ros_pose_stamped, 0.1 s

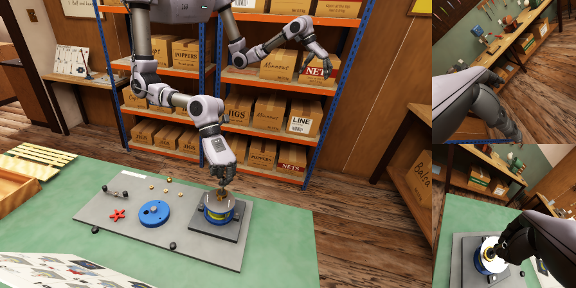R 466 -356 164, 1 -2 -100, 92 -39 2, 8, tips 15 34 124, 21 57 125, 5 58 125, -12 43 56, -28 40 51. L 531 326 354, 0 0 -100, -100 0 0, 96, tips 15 12 123, 26 -105 124, 5 -106 125, -16 -106 122, -40 -102 103. Base. Camera 708 -795 612, -45 71 -55, 83 55 4
right_pose: {position: {x: 0.4657, y: -0.3563, z: 0.1636}, orientation: {x: 0.834, y: 0.552, z: -0.002, w: 0.014}}
right_gripper: {position: 0.0081}
right_thumb: {thumb_x: 0.0149, thumb_y: 0.0344, thumb_z: 0.1239}
right_index: {index_x: 0.0213, index_y: 0.0571, index_z: 0.1250}
right_middle: {middle_x: 0.0050, middle_y: 0.0578, middle_z: 0.1250}
right_ring: {ring_x: -0.0117, ring_y: 0.0426, ring_z: 0.0559}
right_little: {little_x: -0.0277, little_y: 0.0401, little_z: 0.0507}
left_pose: {position: {x: 0.5305, y: 0.3258, z: 0.3540}, orientation: {x: -0.707, y: 0.707, z: 0.000, w: 0.000}}
left_gripper: {position: 0.0960}
left_thumb: {thumb_x: 0.0150, thumb_y: 0.0120, thumb_z: 0.1231}
left_index: {index_x: 0.0259, index_y: -0.1054, index_z: 0.1244}
left_middle: {middle_x: 0.0050, middle_y: -0.1062, middle_z: 0.1253}
left_ring: {ring_x: -0.0161, ring_y: -0.1063, ring_z: 0.1217}
left_little: {little_x: -0.0397, little_y: -0.1020, little_z: 0.1032}
base: {forward: 0.0000, left: 0.0000, turn_left: 0.000}

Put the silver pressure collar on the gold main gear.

right_pose: {position: {x: 0.4658, y: -0.3563, z: 0.1438}, orientation: {x: 0.834, y: 0.552, z: -0.001, w: 0.014}}
right_gripper: {position: 0.0000}
right_thumb: {thumb_x: 0.0169, thumb_y: 0.0444, thumb_z: 0.1209}
right_index: {index_x: 0.0213, index_y: 0.0521, index_z: 0.1230}
right_middle: {middle_x: 0.0050, middle_y: 0.0527, middle_z: 0.1228}
right_ring: {ring_x: -0.0116, ring_y: 0.0422, ring_z: 0.0562}
right_little: {little_x: -0.0274, little_y: 0.0397, little_z: 0.0509}
left_pose: {position: {x: 0.5306, y: 0.3257, z: 0.3542}, orientation: {x: -0.707, y: 0.707, z: -0.001, w: 0.000}}
base: {forward: -0.0001, left: -0.0001, turn_left: 0.000}
